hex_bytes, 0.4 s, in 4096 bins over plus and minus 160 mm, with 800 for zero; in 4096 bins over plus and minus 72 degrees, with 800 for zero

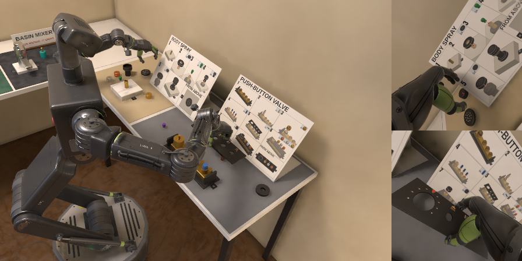R 177 974 1037, 1 100 -1, 79 0 62, 79, tips 15 1 125, 24 95 126, 6 95 126, -10 41 57, -21 41 52. L -190 873 1548, 21 93 31, -90 30 -30, 56, tips 15 -11 124, 24 -82 125, 6 -83 125, -10 -40 66, -22 -39 60. Base. Camera 1037, 5 66 75, 100 -8 0

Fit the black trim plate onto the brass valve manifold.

8055CD5C97FD7F880054B8008008008008008008008008007FF80D7F38008008008008008008008008006A1800800800800800800800800800800800800800800800800800800
